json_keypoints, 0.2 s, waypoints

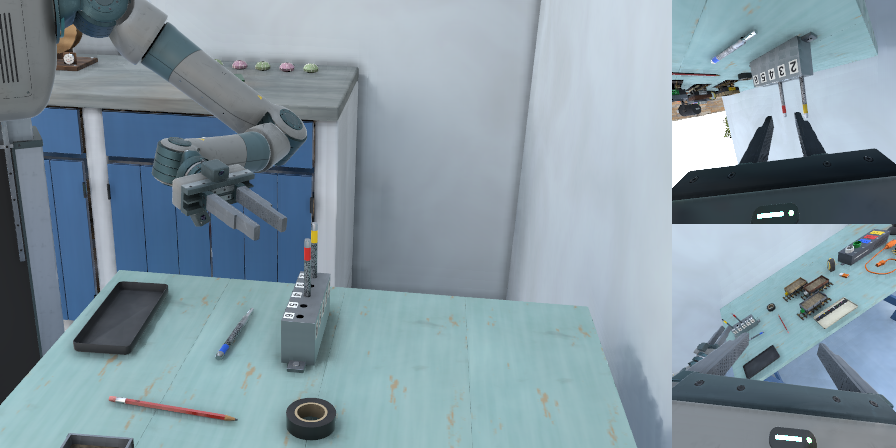R 607 -119 343, 58 54 -61, 34 -84 -42, 128. L 654 356 147, 95 27 -14, -28 96 0, 40. Camera 1705 -50 613, -83 41 -38, 44 90 2
{"right": {"points": [537.6, -183.7, 417.1, 581.6, -56.7, 374.6, 632.0, -181.2, 312.4]}, "left": {"points": [540.2, 322.9, 164.4, 646.1, 384.5, 147.5, 662.6, 327.0, 147.3]}}

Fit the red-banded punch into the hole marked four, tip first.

{"done": true}
